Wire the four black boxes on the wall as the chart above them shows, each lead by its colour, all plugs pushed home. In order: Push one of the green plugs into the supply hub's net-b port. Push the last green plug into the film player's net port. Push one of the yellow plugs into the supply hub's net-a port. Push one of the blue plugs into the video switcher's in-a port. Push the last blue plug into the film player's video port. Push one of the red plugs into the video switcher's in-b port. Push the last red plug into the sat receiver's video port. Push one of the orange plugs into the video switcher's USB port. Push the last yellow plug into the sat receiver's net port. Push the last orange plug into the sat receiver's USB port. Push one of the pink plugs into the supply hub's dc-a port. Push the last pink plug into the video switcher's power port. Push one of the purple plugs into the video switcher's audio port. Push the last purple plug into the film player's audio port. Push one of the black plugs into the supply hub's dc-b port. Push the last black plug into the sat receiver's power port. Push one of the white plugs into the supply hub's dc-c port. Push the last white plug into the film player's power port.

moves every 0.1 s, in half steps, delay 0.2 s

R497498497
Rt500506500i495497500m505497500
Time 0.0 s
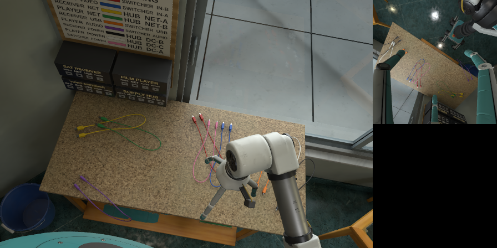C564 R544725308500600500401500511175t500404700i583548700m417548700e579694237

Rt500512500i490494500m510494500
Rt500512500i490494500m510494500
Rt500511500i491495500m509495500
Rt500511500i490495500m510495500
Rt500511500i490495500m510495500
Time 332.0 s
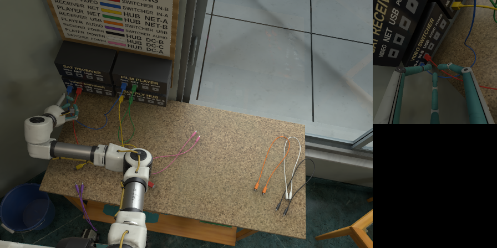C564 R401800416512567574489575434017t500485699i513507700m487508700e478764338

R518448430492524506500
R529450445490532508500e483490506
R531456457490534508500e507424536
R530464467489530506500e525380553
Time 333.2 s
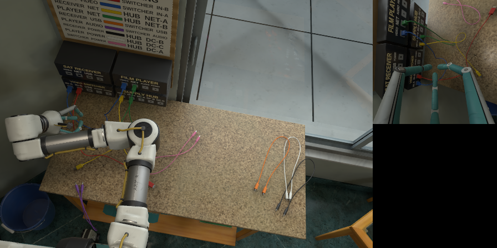C564 R419778389534580550447560440017t500485699i513507700m487508700e485727349

R552452461485542511500e539412490
R552454461485542511500e542402484
R552456461486542509500e543388477
R552474458488544508500e540406474
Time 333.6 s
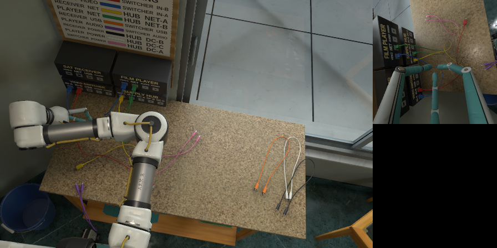C564 R429770381539586533429551452017t500485699i513507700m487508700e491713348

R552494461489544503500e531420474
R550530459491544498500e513434480
R549564461494542489500e492440485
R550590459495542485500e473452491
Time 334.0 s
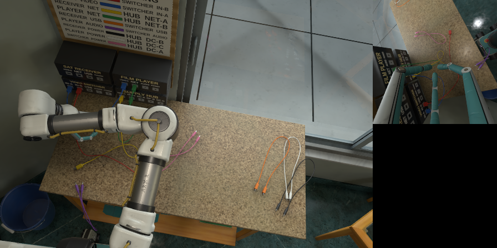C564 R439767374542589516416545469017t500485699i513507700m487508700e497695344

R550602459498542482500e473488503
R552606461498542482500e482530514
R552608461498542482500e488554519
R553610459498540482500
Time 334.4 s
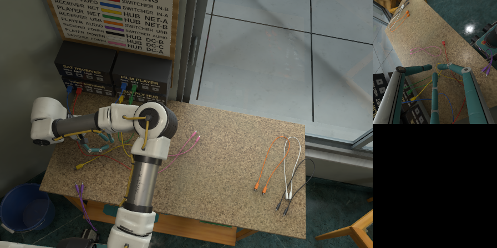C564 R449783366553585502415553490017t500485699i513507700m487508700e494687342

R552610458498540482500
R552610458499540480500
R553610459499542480500
R553610462499542480500
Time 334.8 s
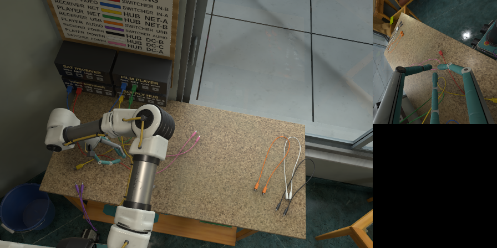C564 R460802358560578486422562510017t500485699i513507700m487508700e492697346

R552610461498540482500
R546606464498534485500
R538598470499528486500
R526580480501520490500
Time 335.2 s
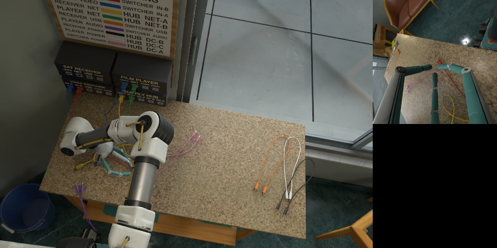C564 R470821351564571469435571527017t500485699i513507700m487508700e492712348

R514560488
R505536494501504499500
R500518497
hold
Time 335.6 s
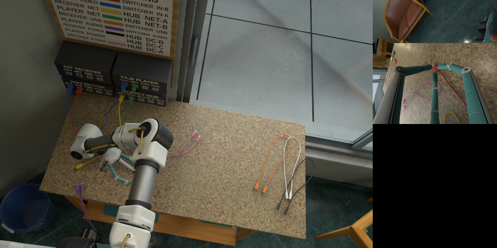C564 R474835347564567462443574534017t500485699i513507700m487508700e492725348

hold
hold
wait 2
R504502498
R511510499
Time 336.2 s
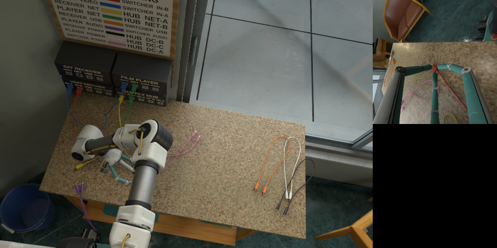C564 R474837347564567462443574535017t500485699i513507700m487508700e492727348

R523520502
R529528504
R534534504
R533536503
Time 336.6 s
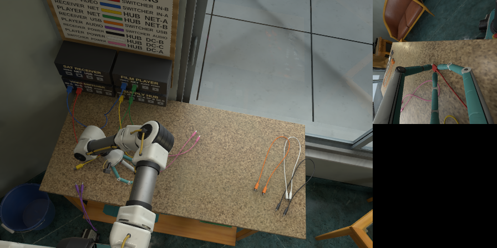C564 R477839347564567462442574534017t500485699i513507700m487508700e493728347

R527534500
R517528499
R510524498
R506520497e510528492
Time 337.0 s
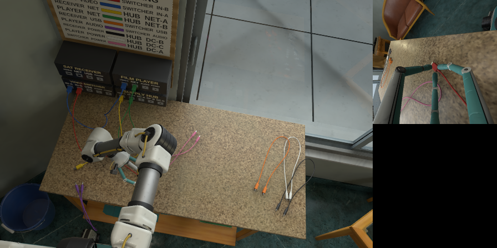C564 R483846348563567461443574534017t500485699i513507700m487508700e495732346

R504516496e514530491
R503512497e514528491
Re508518494
Rm500501500
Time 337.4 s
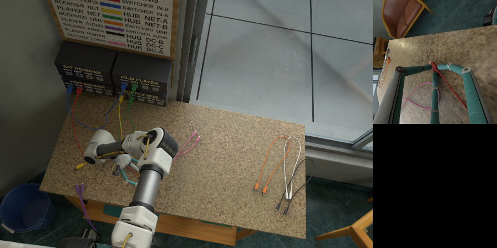C564 R484850348564567462443574534017t500485699i513507700m487507700e497736345

hold
Ri499502500
Ri499503500m499503500
Rt500502500i486494496m513494496
Ri481493495m518492495
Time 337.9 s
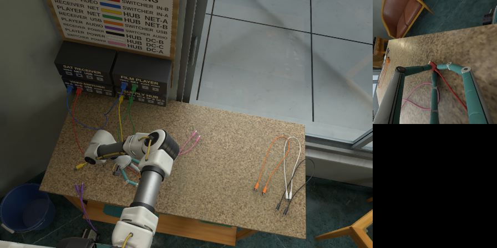C564 R484850348564567462443574535016t500485699i513505699m488506699e498738345

hold
Ri488498497m512497497
Rm512499497
hold
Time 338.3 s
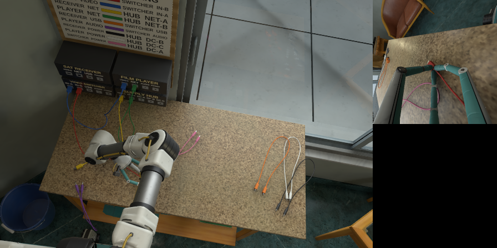C564 R484850348564567462443574535005t500487699i507501698m493501698e498738345

hold
hold
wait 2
R499494499
R496488499
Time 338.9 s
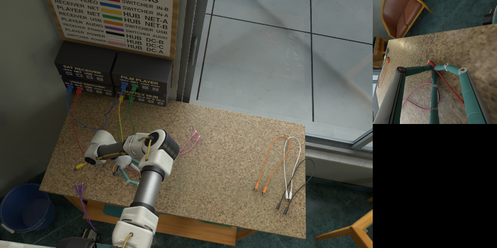C564 R484850348564567462443574534005t500487699i507501699m493501699e498738345

R494476500
R492464503
R490454505
R486448506
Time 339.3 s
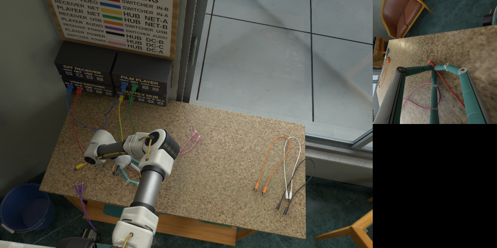C564 R484849348564567462442574534005t500487699i507501699m493501699e498737345

R487452505
R490462502499500499500
R493478502
hold
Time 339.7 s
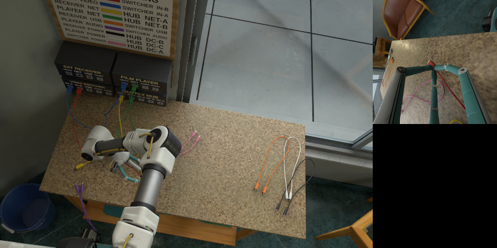C564 R482841349564567462442574535005t500487699i507501699m493501699e499732345

hold
R499496499
hold
hold
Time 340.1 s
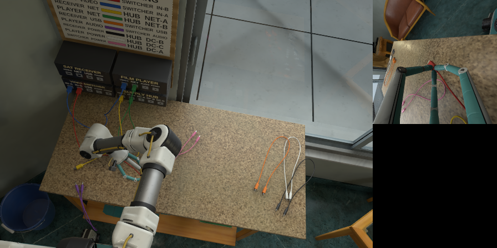C564 R482838350564567462443574534005t500487699i507501699m493501699e499731346

hold
R490486499500494503500
R482470499500486506500
R468448503499476510500
R461430505499470513500e497444506
R452418508498464514500
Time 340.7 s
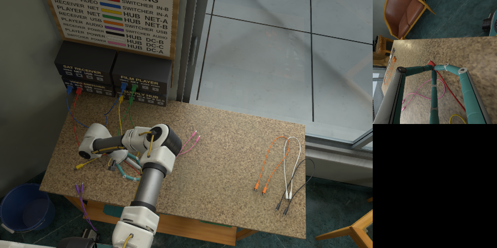C564 R481836350564568464440574532005t500487699i507501699m493501699e499729346

R448412507496460516500
R446410505496458516500
R448408507498458514500
R448406507498458514500
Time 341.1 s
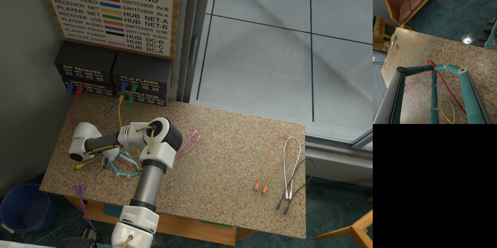C564 R473824352564573476429568518005t500487699i507501699m493501699e499719346

R447406508499458513500
R445406507499456513500e497430492
R445404507501456511500e484410488
R445404507500456508500e477400484
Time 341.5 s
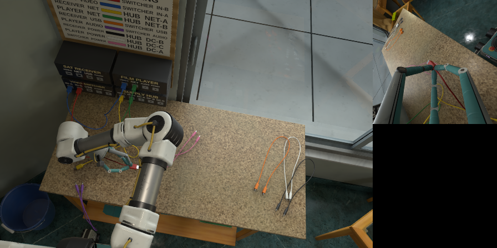C564 R464808354561579492421561497005t500487699i507501699m493501699e499707346

R444402508500456508500e482408481
R444402508502456507500
R444400508502456507500
R444400508503456506500
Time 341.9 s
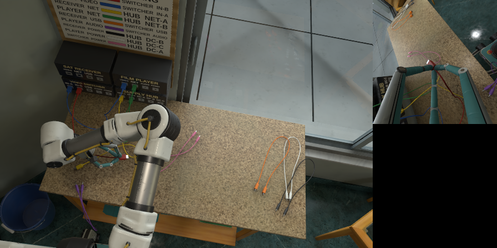C564 R454792357556582509421556475005t500487699i507501699m493501699e495691343

R442400510506456505500
R440404513507456504500
R439412517509456502500
R434438531508456500500
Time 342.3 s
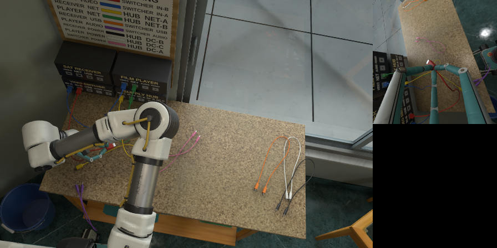C564 R444774360548584524428554456005t500487699i507501699m493501699e495681340

R429468549510456498500e475490501
R424502566513458498500e465510512
R422524577514458497500e461522519
R419538583515458495500
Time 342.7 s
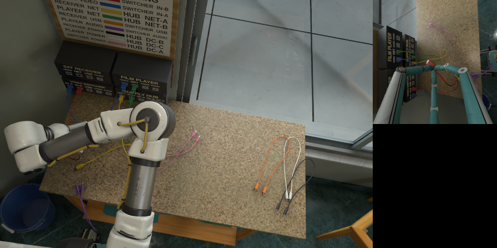C564 R432763366538583540442556441005t500487699i507501699m493501699e492675338

R418542585515458495500
R418544585518460495500e460554526
R419546586520462493500e459558525
R421546587521464492500
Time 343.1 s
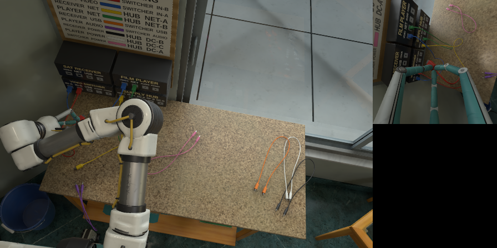C564 R417768381528578555459562433005t500487699i507501699m493501699e483680341

R422544589521466492500
R429540587519472491500
R443534586517476494500
R466522585513484495500
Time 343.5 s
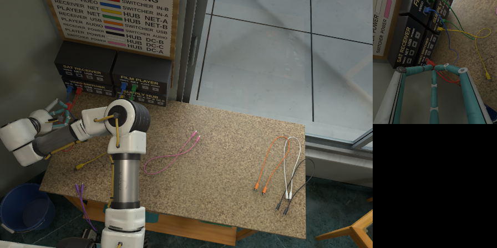C564 R403775398519570569477571433005t500487699i507501699m493501699e474689345

R488512584507490498500
R504504582
R511502577e504514504
R510500563e503510503
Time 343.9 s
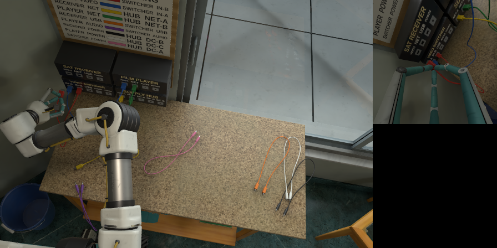C564 R395779413513564575487577437005t500487699i507501699m493501699e468695346

R506498546
R503498524
hold
R499496501
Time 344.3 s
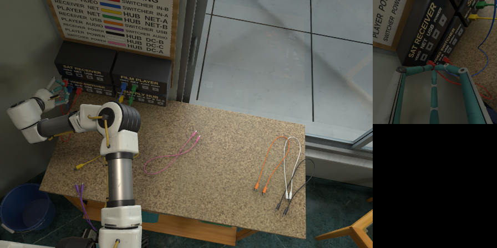C564 R396780426513564576488577437005t500487699i507501699m493501699e468697347

R499496499503500500500
hold
hold
hold
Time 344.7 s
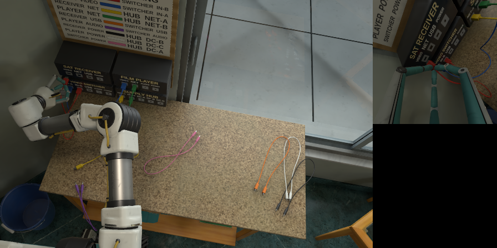C564 R397780427512564576488577437005t500487699i507501699m493501699e468697347

hold
hold
hold
hold
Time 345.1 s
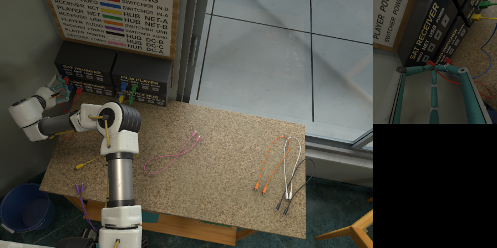C564 R397780427512563576488577438005t500487699i507501699m493501699e468697347

R499498501496498502500
R500496506493498502500
R503492514489498503500
R504492520486498503500
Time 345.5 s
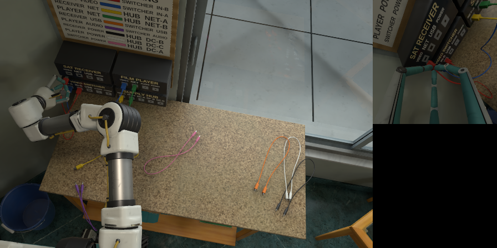C564 R397780427512564576488577438005t500487699i507501699m493501699e469697347

R504492520485498505500
R501494517486498506500
R501496511
R499500510496500502500
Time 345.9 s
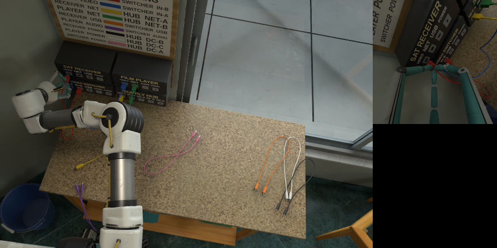C564 R398779430510570571487572432005t500487699i507501699m493501699e471697347

R497502506
R496504504
R496502504
R499500504
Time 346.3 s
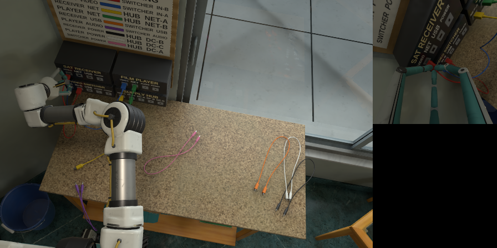C564 R398780432508573568486569429005t500487699i507501699m493501699e471697347

R499498504
R499498504
hold
hold
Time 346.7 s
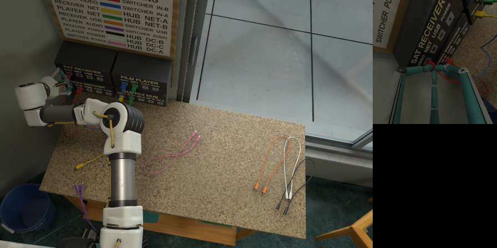C564 R398780433508573568486569429005t500487699i507502699m493502699e471698347

hold
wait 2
R500500500504500498500
R500500500510500498500
R499502499520502496500
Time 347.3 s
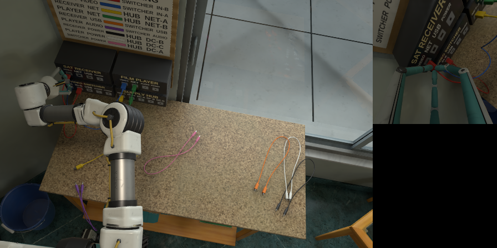C564 R397780433508573568486568428006t500487699i507503699m494503699e471698347

R499504499529502494500
R500506497538504491500
R497506497543504491500e479538505
R499506499543504491500e486566509
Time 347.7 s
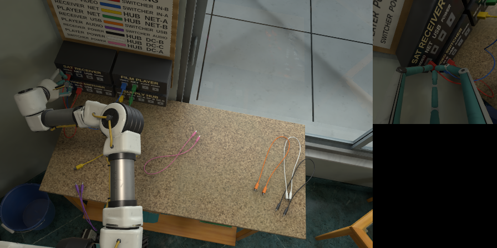C564 R398780433510566575487575435006t500487699i507503699m494504699e470699348

R500506500543504491500e489584509
R501506501539502492500
R500504503534502493500m512494496e489566503
R499498504525502496500
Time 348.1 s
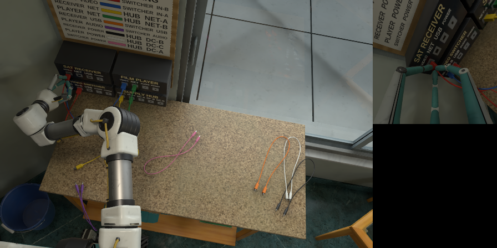C564 R398780433514545588490589456006t500487699i507504699m494505699e467708349

R502498504
hold
hold
hold
